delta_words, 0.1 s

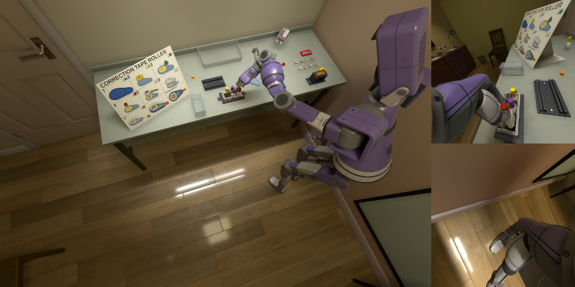R 897 1507 632, -46 86 24, 57 49 -66, 96, tips 15 -12 123, 21 106 124, 4 106 125, -13 107 122. L 200 1001 812, -23 95 20, 67 0 74, 4, tips 16 -34 124, 16 -61 125, 7 -44 69, -10 -40 61. Base. Camera 1917, 5 93 37, 100 -5 0

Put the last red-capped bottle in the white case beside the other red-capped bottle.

R right 0t500500500m500500500r500500500 L down 3 close 4t499495499i501504499m500500500r500500500 B500500500
